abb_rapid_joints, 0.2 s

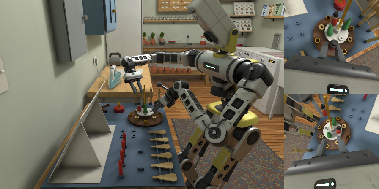R joints 71 70 -71 94 -55 85 -82, 408 -268 160, -14 65 -75, 98 22 0, 35. L joints 41 9 -66 120 -154 84 30, 357 -114 100, 40 -54 -74, -80 -60 0, 23. Torso joints 369. Base. Camera 768 796 562, -32 -88 -35, -94 34 0
T_ROB_R: MoveAbsJ [70.8,70.1,-70.6,93.7,-55.1,84.6,-81.7], vmax, fine, tool0;
T_ROB_R: g_MoveTo 34.6;
T_ROB_L: MoveAbsJ [40.6,9.4,-66.2,119.6,-154.2,83.8,29.5], vmax, fine, tool0;
T_ROB_L: g_MoveTo 23.5;
Set_torso [369.3];
Set_base [0.0,0.0,0.0];

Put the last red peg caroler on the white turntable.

T_ROB_R: MoveAbsJ [70.8,70.1,-70.6,93.8,-55.1,84.6,-81.6], vmax, fine, tool0;
T_ROB_L: MoveAbsJ [43.2,2.1,-71.3,113.7,-158.6,84.8,36.4], vmax, fine, tool0;
T_ROB_L: g_MoveTo 0.4;
